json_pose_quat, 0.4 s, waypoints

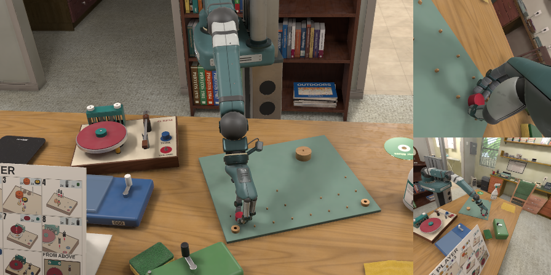R 98 775 27, 21 4 -98, -22 98 0, 19, tips 16 30 124, 24 63 125, 6 64 125. Base. Camera 214 1697 924, -4 -82 -57, -99 9 -6
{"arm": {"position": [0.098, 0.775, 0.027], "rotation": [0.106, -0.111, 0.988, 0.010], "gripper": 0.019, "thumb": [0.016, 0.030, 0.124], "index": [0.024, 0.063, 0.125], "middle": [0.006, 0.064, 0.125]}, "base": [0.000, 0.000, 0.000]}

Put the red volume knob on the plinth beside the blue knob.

{"arm": {"position": [0.121, 0.738, 0.070], "rotation": [0.106, -0.110, 0.988, 0.011], "gripper": 0.005, "thumb": [0.016, 0.038, 0.122], "index": [0.024, 0.061, 0.125], "middle": [0.006, 0.059, 0.124]}, "base": [0.000, 0.000, 0.001]}
